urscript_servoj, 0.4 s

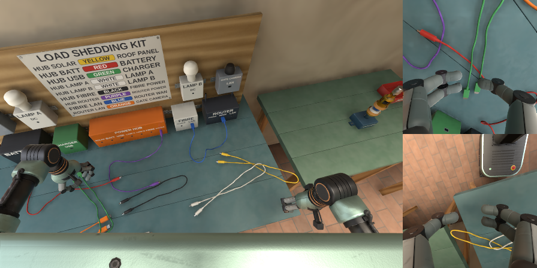R joints -30 31 118 27 -85 -76, 266 -338 78, 0 0 -100, 0 100 0, 37, tips 0 -27 130, 12 26 131, -12 26 131. L joints -9 39 88 39 -80 -39, 367 466 54, 0 0 -100, -79 62 0, 25, tips 0 22 129, 12 -21 130, -12 -21 131. Torso joints 910. Base. Head 0 58. Camera 120 1 817, 52 0 -85, 0 -100 0
servoj([-0.5229, 0.5406, 2.0665, 0.4659, -1.4806, -1.3270]) # right
rq_move(181) # right
set_thumb([0.000, -0.027, 0.130]) # right
set_index([0.012, 0.026, 0.131]) # right
set_middle([-0.012, 0.026, 0.131]) # right
servoj([-0.1538, 0.6818, 1.5358, 0.6847, -1.3928, -0.6878]) # left
rq_move(204) # left
set_thumb([0.000, 0.022, 0.129]) # left
set_index([0.012, -0.021, 0.130]) # left
set_middle([-0.012, -0.021, 0.131]) # left
set_torso([0.910])
set_base([0.000, 0.000, 0.0000])
set_head([0.0009, 1.0202])

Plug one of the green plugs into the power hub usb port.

servoj([-0.5245, 0.5419, 2.0672, 0.4667, -1.4788, -1.3260]) # right
rq_move(182) # right
set_middle([-0.012, 0.027, 0.131]) # right
servoj([-0.1219, 0.6607, 1.4691, 0.6686, -1.3704, -0.7296]) # left
rq_move(203) # left
set_index([0.012, -0.021, 0.131]) # left
set_head([-0.0015, 1.0184])
